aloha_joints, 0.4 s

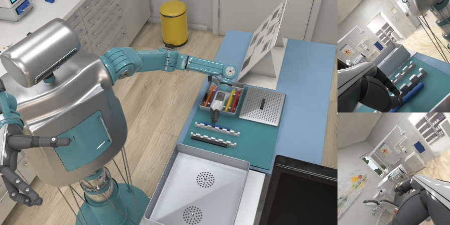R joints 124 38 -65 109 -132 96 -27, 510 -152 705, 83 55 -10, 54 -84 -11, 96, tips 15 -12 123, 21 106 124, 4 106 125. L joints -22 53 32 66 111 -91 -106, 245 539 42, 13 -24 -96, -46 84 -28, 0, tips 15 -38 124, 16 -56 125, 6 -43 75. Torso joints 386. Base. Camera 947 -158 1233, -55 36 -75, 63 77 -9
[-0.392, 0.928, 0.566, 1.151, 1.945, -1.587, -1.853, 0.00, 0.015, -0.038, 0.124, 0.016, -0.056, 0.125, 0.006, -0.043, 0.075, 2.166, 0.662, -1.137, 1.909, -2.298, 1.668, -0.466, 1.00, 0.015, -0.012, 0.123, 0.021, 0.106, 0.124, 0.004, 0.106, 0.125, 0.386, 0.000, 0.000, 0.000]

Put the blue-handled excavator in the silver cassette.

[-0.344, 0.913, 0.516, 1.096, 1.923, -1.578, -1.898, 0.00, 0.015, -0.038, 0.124, 0.016, -0.056, 0.125, 0.006, -0.043, 0.075, 2.166, 0.661, -1.137, 1.908, -2.298, 1.669, -0.466, 1.00, 0.015, -0.012, 0.123, 0.021, 0.106, 0.124, 0.004, 0.106, 0.125, 0.386, 0.000, 0.000, 0.000]
